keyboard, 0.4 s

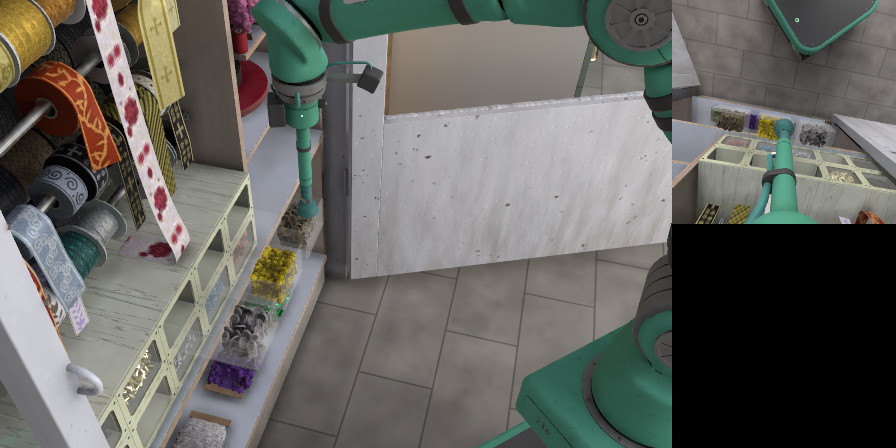R -47 691 756, 1 100 0, 7 0 -100, 40. Camera 1566, -1 69 72, 100 1 0

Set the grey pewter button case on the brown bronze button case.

> a62 f43 s50 e12
